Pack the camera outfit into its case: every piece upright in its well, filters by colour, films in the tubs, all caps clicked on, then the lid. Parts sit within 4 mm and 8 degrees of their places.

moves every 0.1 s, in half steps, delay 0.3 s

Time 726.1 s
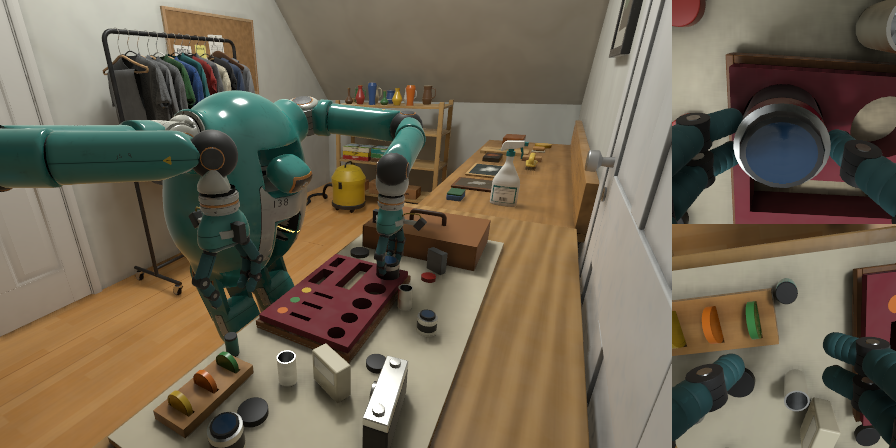C522 R456587388500600500557500582050t500466645i512533647m488533647e381525376 L531608452500600501451501413051t500534645i512466647m488467647e550537523

R591498450499556498500 L502452503500494500500m500496500
R599498448499562498500e594526488 L511430515499470498500
R599500448499566498500e597510493 L522420531500444500500
R600498445499566498500e596502498 L538432554500426500500
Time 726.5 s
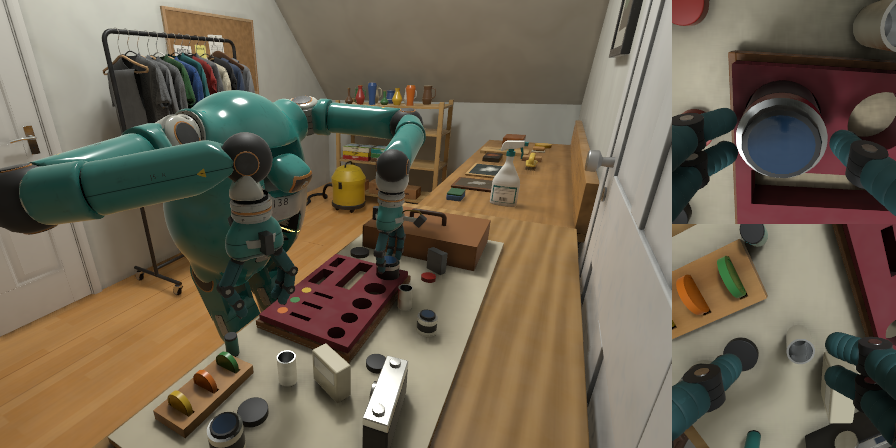C522 R472587379500600501579500561051t500465645i512533647m488533647e396538371 L531605452500600501452501412059t500538645i512462647m488462647e550535523

R600502445499566498500e597504505 L550452571500416500500
R598506446499564498500 L555472577500412500500
R595516448499560498500 L554484578500410500500
R583526452499552498500 L552492574500412500500
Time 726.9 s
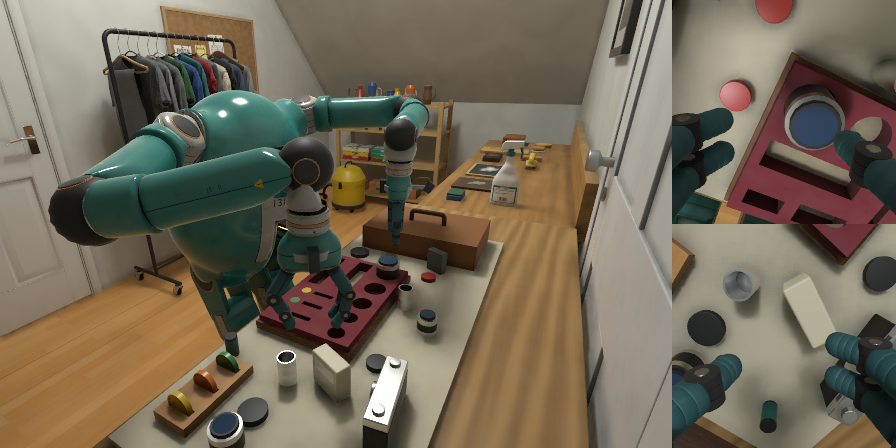C522 R494587368500600501599500516051t500465645i512533647m488533647e418542369 L538590461500600500495500400062t500540645i512461647m488461647e553526532

R569534460498542497500 L552496574500412500500
R543540475496530498500 L551500572500412500500
R520536486499518498500 L551500572500410500500
R506522494499508498500 L552500574501410502500e489486569
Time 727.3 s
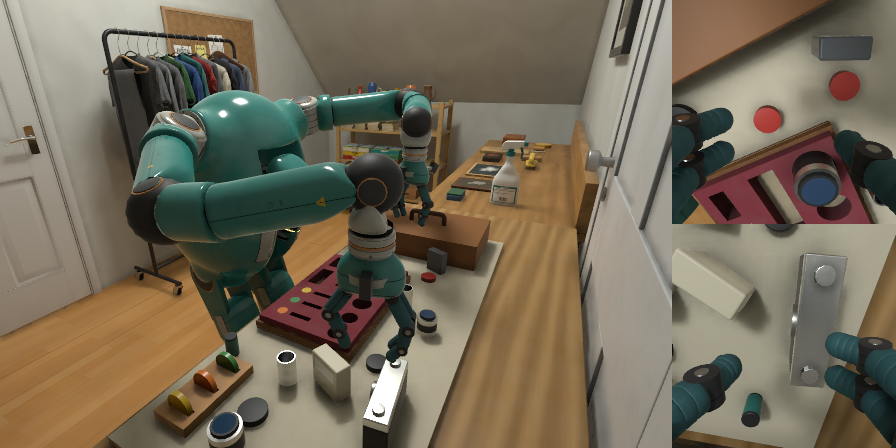C522 R514591358499600501597501474051t500465645i512533647m488533647e440544373 L550586478500600499559499419062t500540645i512461647m488461647e555523551

L553500576503410501500
L554500578502410499500
L557500580502412499500
L557500580500418500500
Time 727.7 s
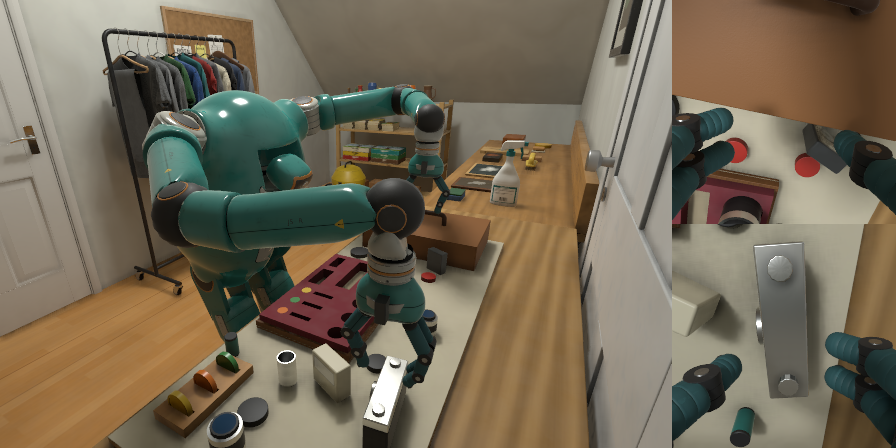C522 R518597355500600500593500463051t500465645i512533647m488533647e446547376 L561586495500600499597499475062t500540645i512461647m488461647e553521568

L553500576500428500500
L542500561500446500500
L530500540500466500500
L515500519502482499500
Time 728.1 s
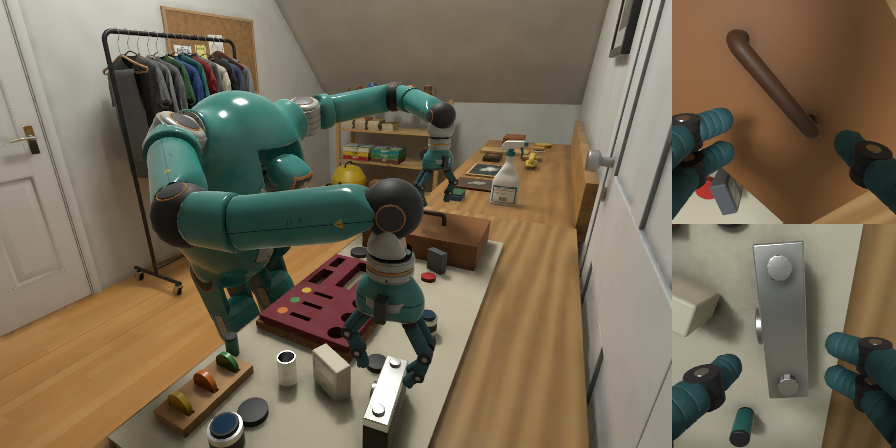C522 R518597355500600500593500463051t500465645i512533647m488533647e446547376 L573586512501600499592499539062t500540645i512461647m488461647e549519582

L505500504
hold
hold
R501516506
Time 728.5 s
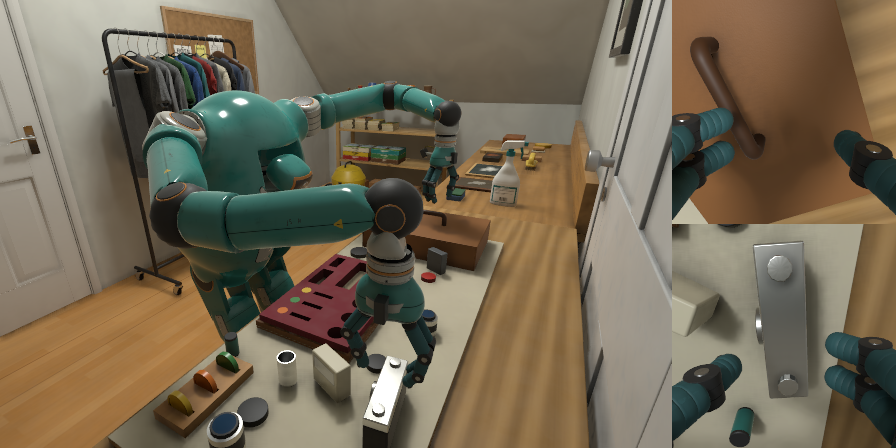C522 R518597355500600500593500463051t500465645i512533647m488533647e446547376 L579586520501600499581499559062t500540645i512461647m488461647e546519587

R503534510500498500500
R502546508
R502548503
R501542502
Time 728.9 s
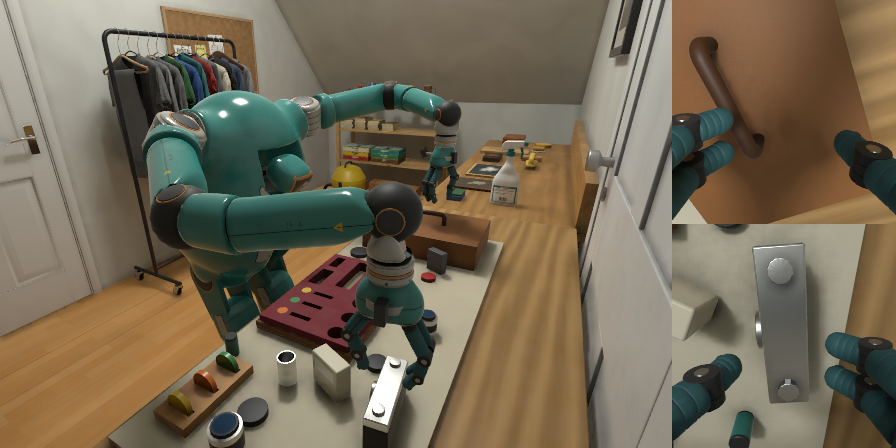C522 R518599356500600500593500463051t500465645i512533647m488533647e446548376 L579586520501600500581499558062t500540645i512461647m488461647e546518587

R500528500
R500512500
hold
hold
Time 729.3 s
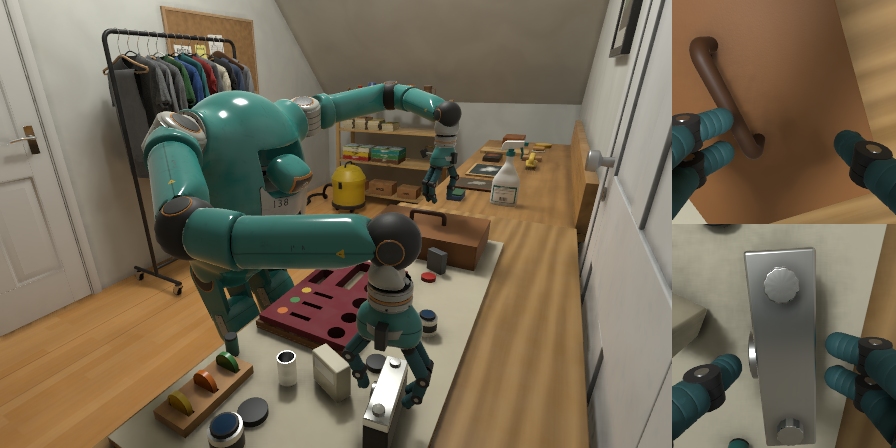C522 R518609357500600500593500464051t500465645i512533647m488533647e446553377 L579586520501600500581499558062t500540645i512461647m488461647e546519587

R500502500t500504500i500496500m500496500
Ri500495500m500495500
R500502500t500505500i500495500m500495500
Rt500504500i500495500m500495500
Rt500504500i500495500m500495500
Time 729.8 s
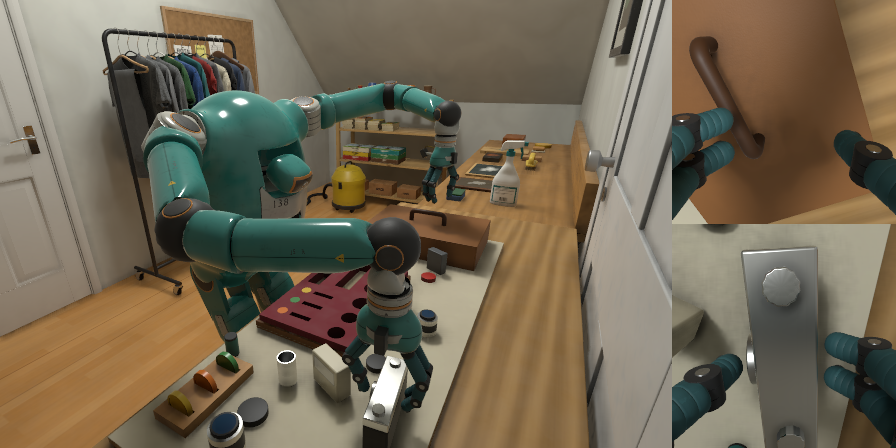C522 R518610357500600500593500464048t500466645i512532647m488532647e446553377 L579586520501600500581499558062t500540645i512461647m488461647e546518587

Rt500504500i500495500m500495500
Rt500499500i500495500m500495500
Rt500505499i500496499m500495499
Rt500517495i500487496m500487496
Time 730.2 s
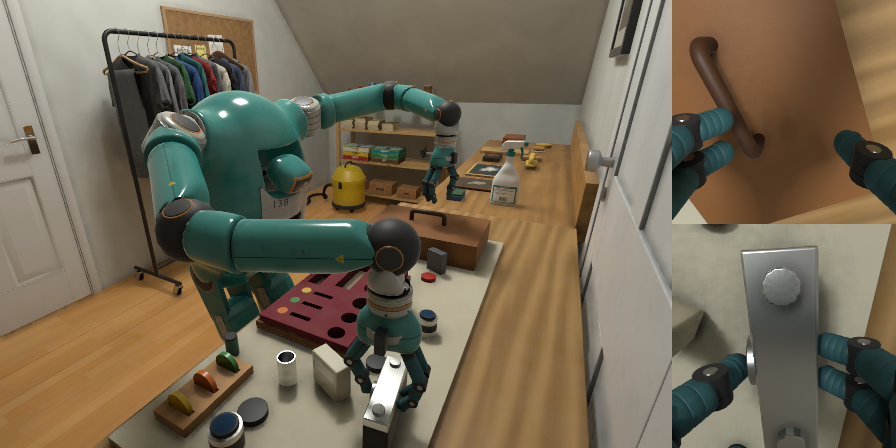C522 R518610357500600500593500464038t500471645i512526647m488526647e446553377 L579586520501600500581499558062t500540645i512461647m488461647e546519587

R500496500t500529490i500480493m500480493
R499476503t500530488i500478492m500478492
R499452507500502500500t500530487i500476491m500476491
R499424523
R496412546500502500500e490464490
R493420577500504500500t500529488e488474491
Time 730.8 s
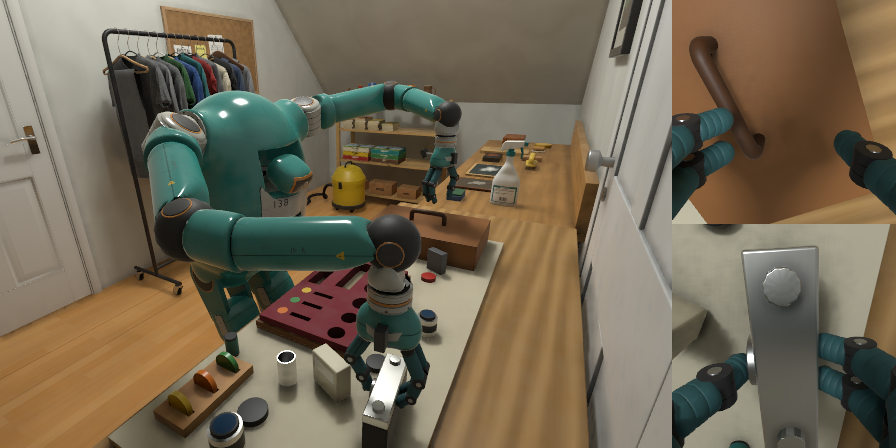C522 R518607357500600500593500464035t500473645i512525647m488525647e446553377 L579586520501600500581499558062t500540645i512461647m488461647e546519587

R491440602500506500500e489478493
R491466618501506502500e493476492
R490478621501506502500e500474496
R489492622503506501500e510484501
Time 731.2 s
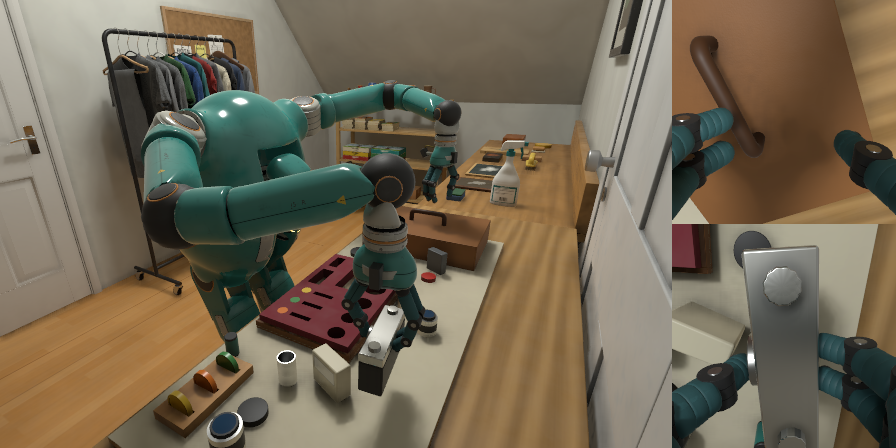C522 R517591370501600500592499461034t500473645i512525647m488525647e443547375 L579586520501600500581499558062t500540645i512461647m488461647e546518587

R491494625502506499500e517484506
R489500626503506501500e529494511
R491498625503506501500e539500517
R490500623501504502500e549490521
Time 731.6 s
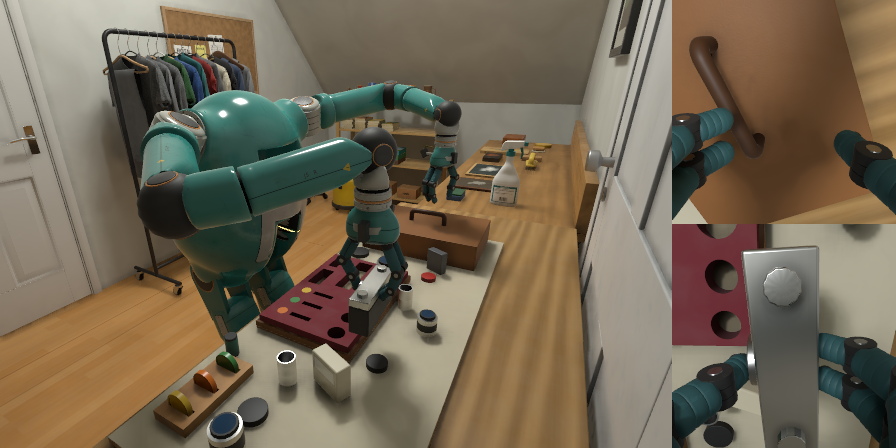C522 R515587396500600499590499457034t500473645i512525647m488525647e443543374 L579586520501600500581499558062t500540645i512461647m488461647e546518587

R490498623500504500500e554490527
R488504624501506502500e560506537 L498500501
R489510619503506501500e564516544
R491522606502504499500
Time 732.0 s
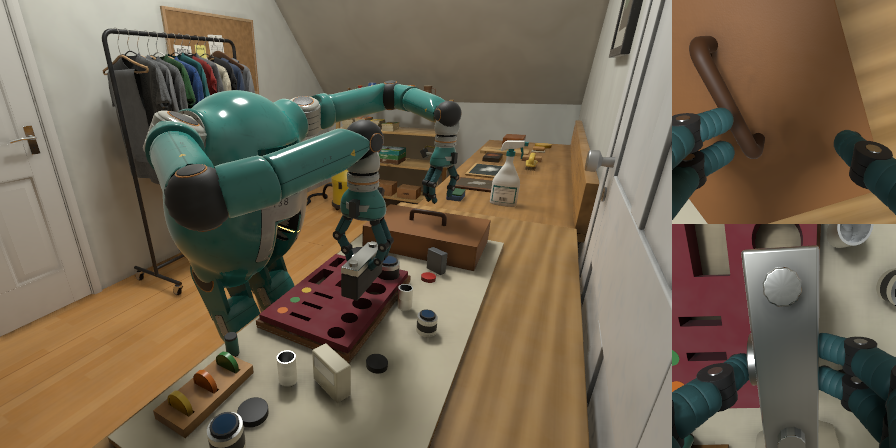C522 R512587423500600499589499454034t500473645i512525647m488525647e452541378 L579586520501600500581499558062t500540645i512461647m488461647e546518587

R492538587
R496542550500502500500
R498542517
R500526500
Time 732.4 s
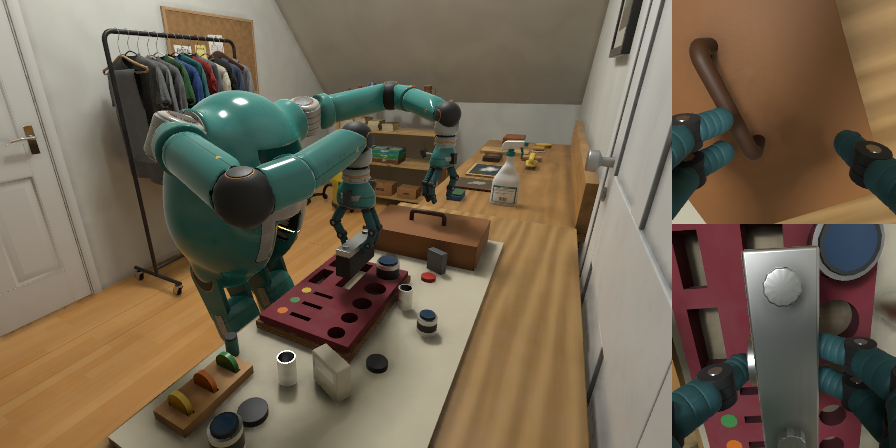C522 R510592448500600500587500451034t500473645i512525647m488525647e465544387 L579586520501600500581499558062t500540645i512461647m488461647e546519587

hold
hold
hold
R499502503503498501500
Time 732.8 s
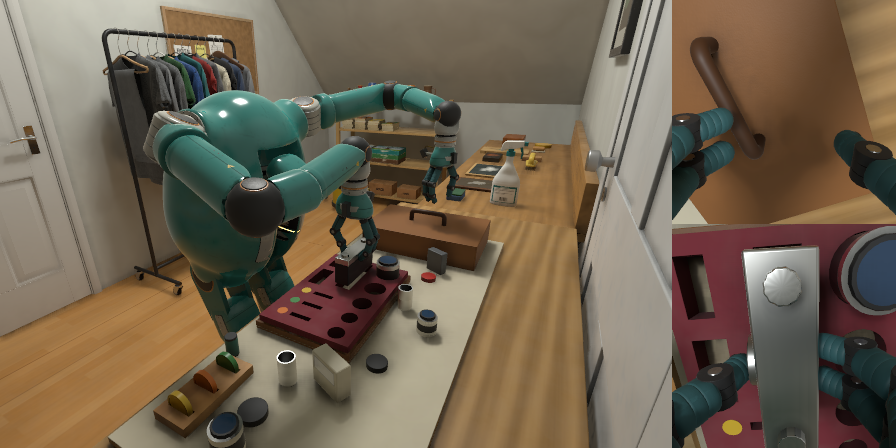C522 R510599452500600500587500450034t500473645i512525647m488525647e468549390 L579586520501600500581499558062t500540645i512461647m488461647e546518587

R499508507503496501500
R499510505
R499512503
R498518501
R500522500
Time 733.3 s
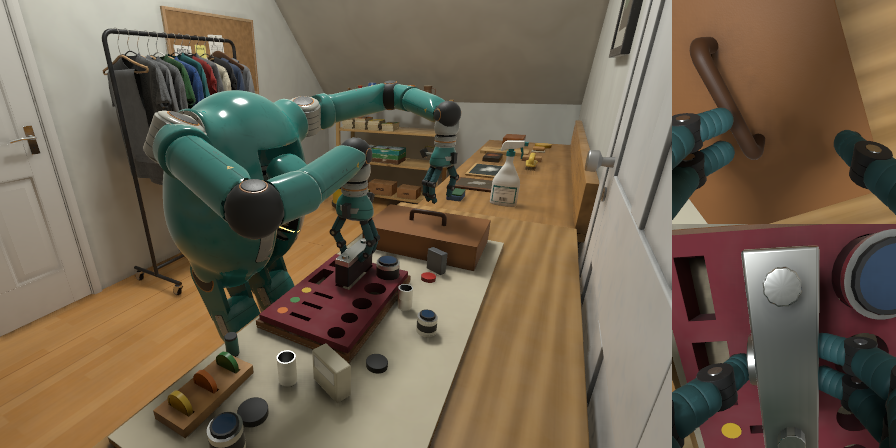C522 R510600453500600501587501451034t500473645i512525647m488525647e468550390 L579586520501600500581499558062t500540645i512461647m488461647e546518587

R500522500
R500518500
R500508500
hold
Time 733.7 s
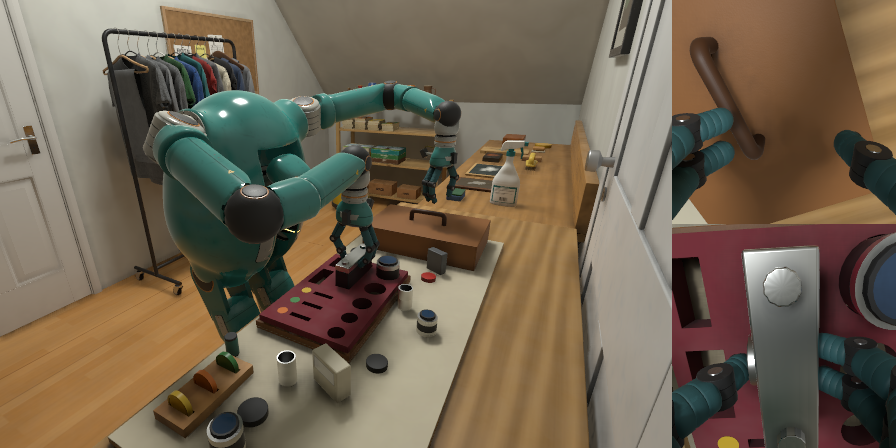C522 R510605453500600501588501452034t500473645i512525647m488525647e467553391 L579586520501600500581499558062t500540645i512461647m488461647e546518587

hold
R500502500t500515495i500487496m500487496
Rt500499500i500499500m500499500
Rt500499500i500502500m500502500
R500498500t500498500i500503500m500503500
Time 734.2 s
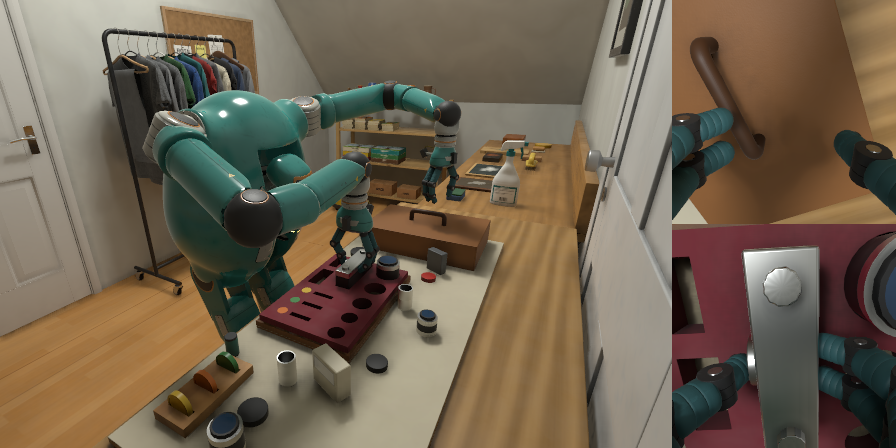C522 R509608453500600501588501452034t500473645i512525647m488525647e467554391 L579586520501600500581499558062t500540645i512461647m488461647e546518587

R500482500t500498500i500504500m500504500
R502462496t500495500i500506500m500506500
R518456478t500495500
R534460455t500497500i500504500
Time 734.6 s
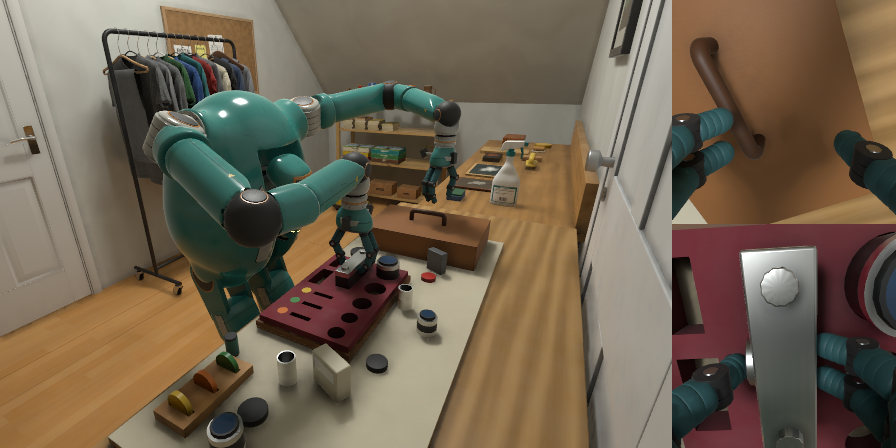C522 R509608453500600501588501452039t500470645i512527647m488527647e467554391 L579586520501600500581499558062t500540645i512461647m488461647e546518587

R552474434
R564486418
R570496412
R571498411499500498500
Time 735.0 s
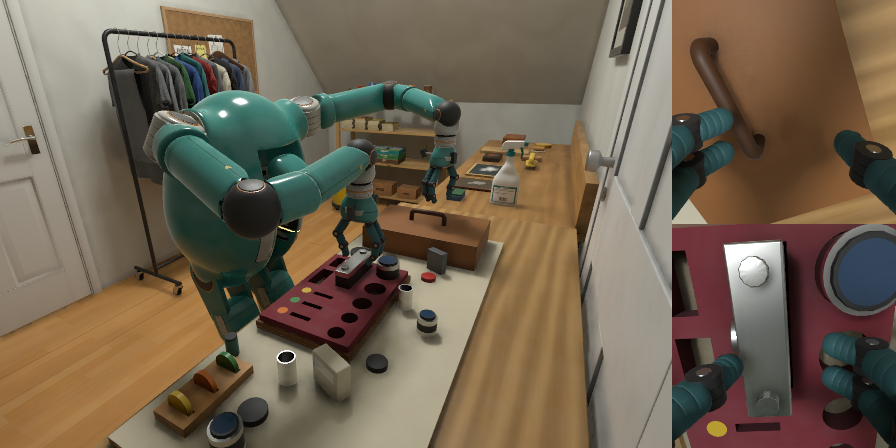C522 R513599448500600501588501452049t500465645i512532647m488532647e467549389 L579586520501600500581499558062t500540645i512461647m488461647e546518587

R570502412
R568508413e515484510
R561516421497500499500
R552520434
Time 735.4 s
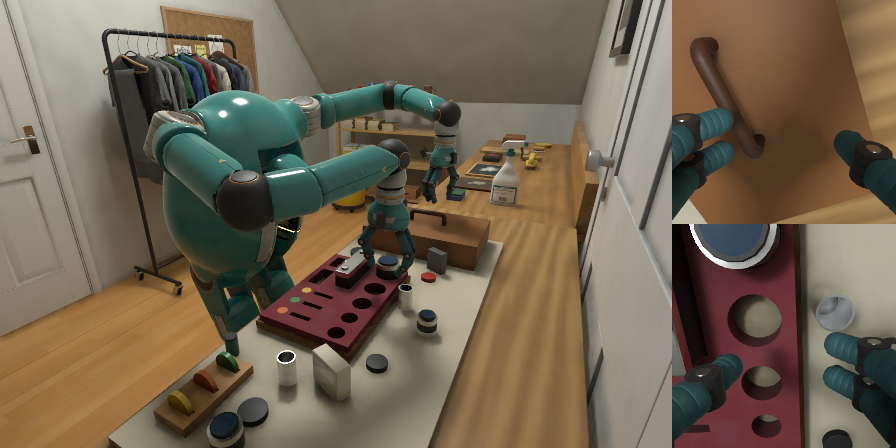C522 R528598430499600501588501452050t500465645i512533647m488533647e466546388 L579586520501600500581499558062t500540645i512461647m488461647e546518587

R536530454
R520530475
R508518491
R502506496
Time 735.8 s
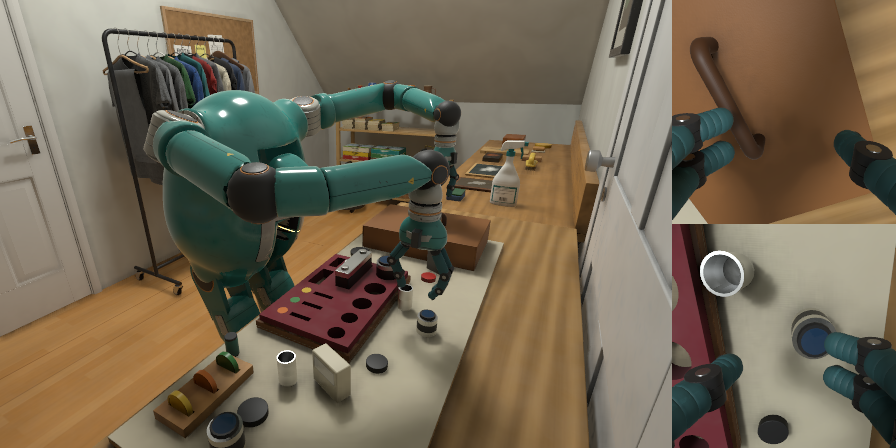C522 R542601412499600500588501452050t500465645i512533647m488533647e470544391 L579586520501600500581499558062t500540645i512461647m488461647e546518587

R500500500499500498500
hold
hold
R501524502
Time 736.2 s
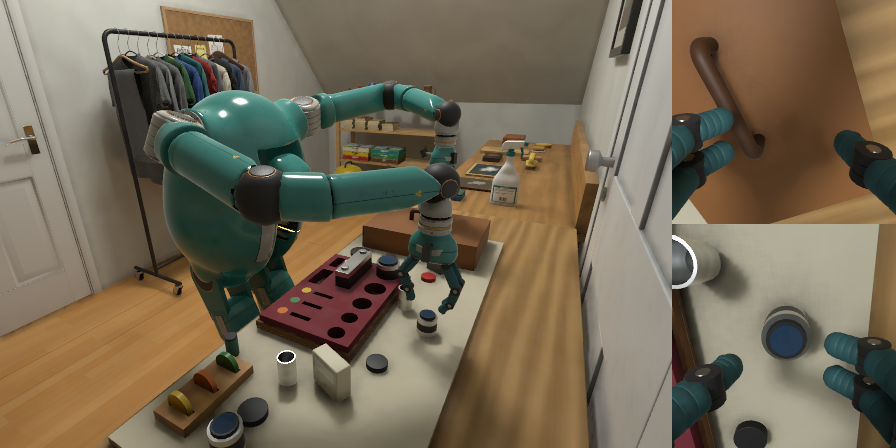C522 R545605409500600500588500452050t500465645i512533647m488533647e471545393 L579586520501600500581499558062t500540645i512461647m488461647e546518587

R504548502
R504550502
R501536502
R500520500
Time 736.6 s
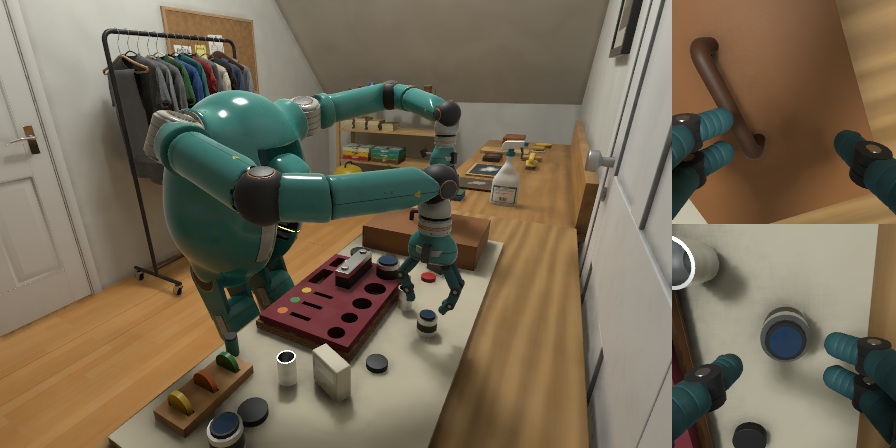C522 R545607409500600500588500452050t500465645i512533647m488533647e471546393 L579586520501600500581499558062t500540645i512461647m488461647e546518587

hold
hold
hold
Rt500505500i500495500m500495500
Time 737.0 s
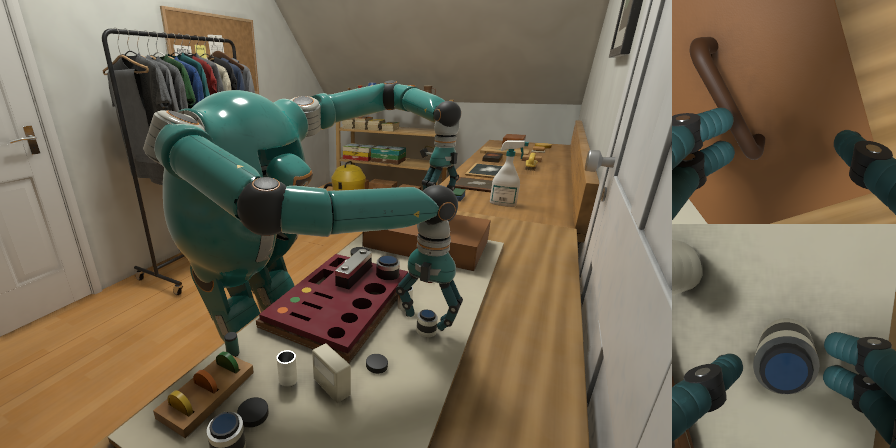C522 R545615409500600500588500452050t500465645i512533647m488533647e471551394 L579586520501600500581499558062t500540645i512461647m488461647e546518587

R500502500
Ri500495500m500495500
Rt500505500i500495500m500495500
Ri500495500m500495500
Rt500504500i500495500m500495500
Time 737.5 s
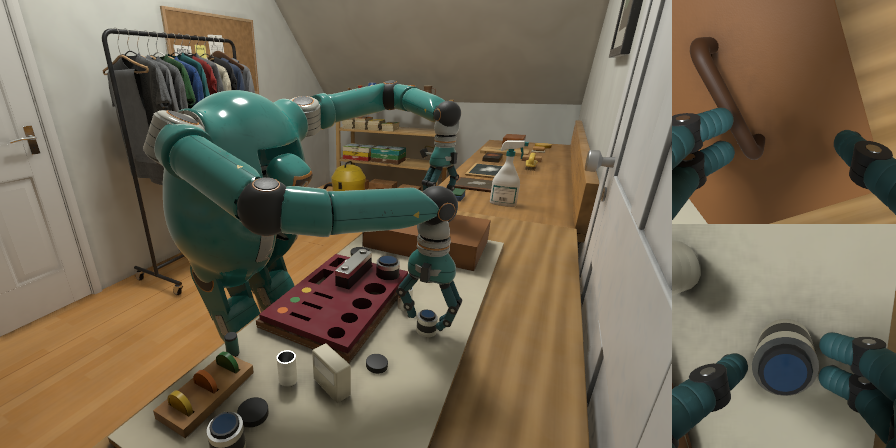C522 R545615409500600500588500452043t500469645i512529647m488529647e471551394 L579586520501600500581499558062t500540645i512461647m488461647e546518587

Rt500504500i500495500m500495500
Rt500503499i500498499m500498499
Rt500508498i500494498m500494498
R498496501t500514496i500490497m500490497
R496480500t500515495i500489496m500489496
R490460503t500515495i500488497m500488497
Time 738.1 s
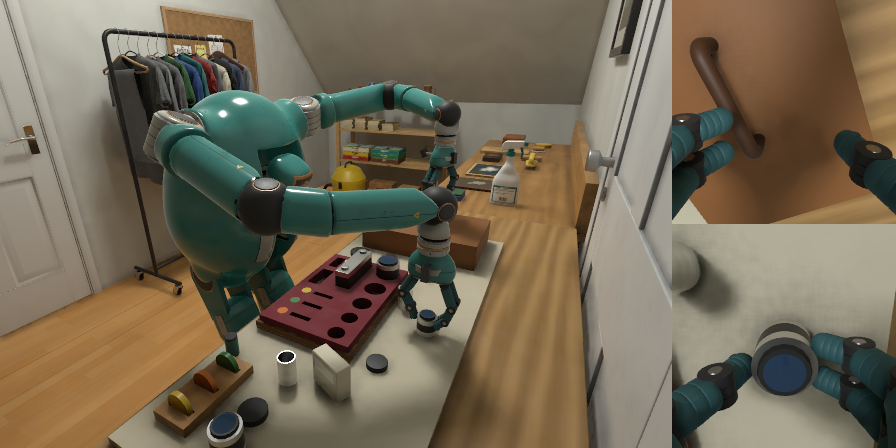C522 R545615409500600500588500452034t500473646i512525647m488524647e471551394 L579586520501600500581499558062t500540645i512461647m488461647e546518587

R468448513
R442448524i500488497e460476458
R416462534e447484452
R403476539e442494455
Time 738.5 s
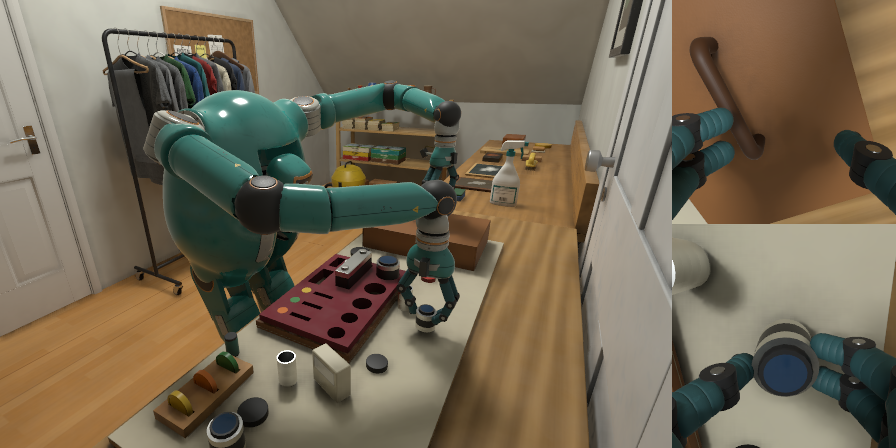C522 R544611410500600500588500452032t500475645i512524646m488523646e471549393 L579586520501600500581499558062t500540645i512461647m488461647e546518587

R404492541
R415500537
R437510527
R461516516
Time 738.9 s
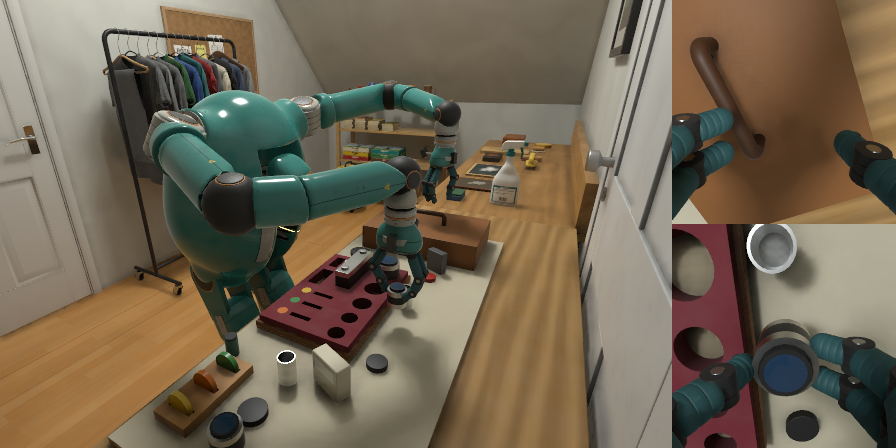C522 R527603417501600499588499452032t500475645i512524646m488523647e460546383 L579586520501600500581499558062t500540645i512461647m488461647e546518587

R482512508
hold
hold
R500506500
